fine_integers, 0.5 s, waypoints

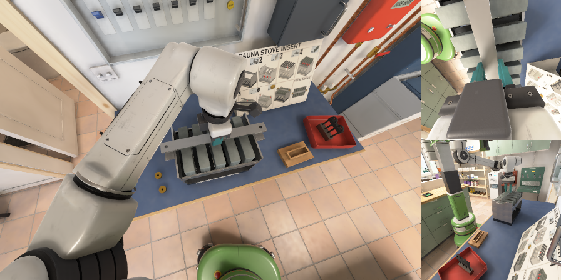R 692 187 255, 0 1 -100, 97 26 0, 32. Camera 502 197 650, 41 1 -91, 3 -100 0
69189,18704,25528,-19129,-24865,-60,3171

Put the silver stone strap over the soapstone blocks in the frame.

69153,18714,24803,-19159,-24837,-87,1975
